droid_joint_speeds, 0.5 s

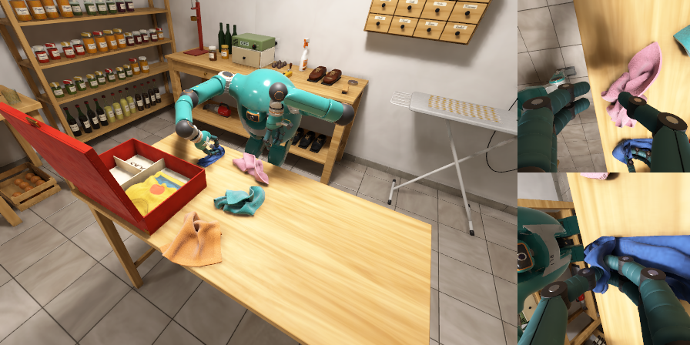R joints 120 29 -77 49 129 -113 62, 495 -8 39, -67 11 -73, 72 -11 -68, 0, tips 0 -7 145, 12 8 147, -12 7 145. L joints 113 88 -53 114 -69 106 48, 443 273 139, -1 -1 -100, 99 -17 -1, 35, tips 0 27 145, 12 -25 147, -12 -26 147. Torso joints 328. Base. Camera 1271 660 714, -68 -37 -63, -51 86 5

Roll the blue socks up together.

[0.03, -0.10, -0.02, -0.18, -0.07, -0.07, -0.16, 1.00, 0.000, 0.000, 0.000, 0.000, 0.000, 0.000, 0.000, 0.000, 0.000, 0.00, 0.00, 0.00, 0.00, 0.00, 0.00, 0.00, 0.73, 0.000, 0.000, 0.000, 0.000, 0.000, 0.000, 0.000, 0.000, 0.000, 0.000, 0.000, 0.000, 0.000]
